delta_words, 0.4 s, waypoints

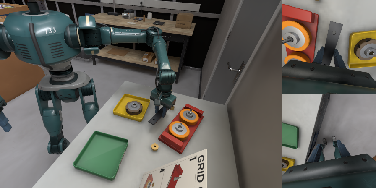R -436 377 283, -1 100 0, -97 -1 -25, 51. L 119 511 509, 1 100 1, -78 0 62, 31. Base. Camera 583, 3 61 79, 100 -4 0

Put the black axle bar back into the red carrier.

R right 0 L right 50 up 57 near 16 tipaway 0 close 31 B500500500
